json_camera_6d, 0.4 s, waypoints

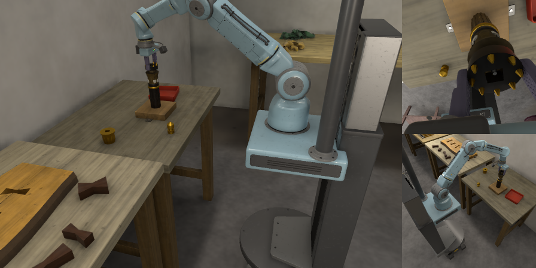R -228 -291 1344, 4 87 49, 33 -47 82, 55. Base. Camera 1419, -3 -87 -49
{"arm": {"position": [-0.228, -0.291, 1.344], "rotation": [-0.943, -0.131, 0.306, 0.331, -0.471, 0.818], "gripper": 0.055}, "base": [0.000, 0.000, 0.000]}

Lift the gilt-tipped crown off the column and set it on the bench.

{"arm": {"position": [-0.201, -0.324, 1.327], "rotation": [-0.944, -0.129, 0.304, 0.328, -0.471, 0.819], "gripper": 0.046}, "base": [0.000, 0.000, 0.000]}
